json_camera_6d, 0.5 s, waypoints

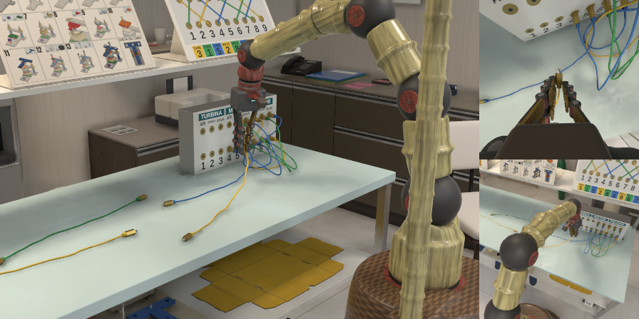R 10 -41 1877, -9 90 43, 87 -14 47, 13. Base. Camera 1467, 0 -95 -30
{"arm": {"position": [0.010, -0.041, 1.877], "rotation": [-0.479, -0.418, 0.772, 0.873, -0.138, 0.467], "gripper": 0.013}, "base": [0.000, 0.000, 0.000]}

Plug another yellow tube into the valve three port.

{"arm": {"position": [-0.014, -0.032, 1.978], "rotation": [-0.696, -0.389, 0.603, 0.705, -0.210, 0.678], "gripper": 0.000}, "base": [0.000, 0.000, 0.000]}
